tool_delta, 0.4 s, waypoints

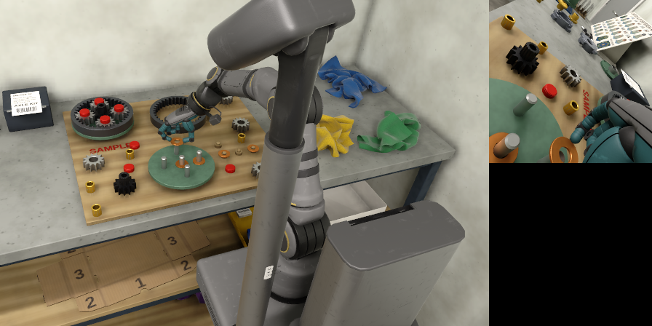R -111 741 973, -2 100 0, -100 -2 -2, 18, tips 14 18 91, 14 59 92, 5 38 53. Base. Camera 814, 6 63 77, 100 -10 0

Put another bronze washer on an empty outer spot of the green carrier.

R499500509500500500485t500505498i501493497m500500500 B500500500
